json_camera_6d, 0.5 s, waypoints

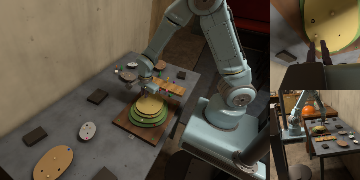R 44 19 841, -5 77 63, 71 47 -52, 14. Base. Camera 1445, 5 -77 -64
{"arm": {"position": [0.044, 0.019, 0.841], "rotation": [0.701, -0.422, 0.574, 0.711, 0.471, -0.522], "gripper": 0.014}, "base": [0.000, 0.000, 0.000]}

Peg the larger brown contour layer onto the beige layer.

{"arm": {"position": [-0.097, 0.099, 0.736], "rotation": [0.719, -0.292, 0.631, 0.679, 0.491, -0.546], "gripper": 0.014}, "base": [0.000, 0.000, 0.000]}
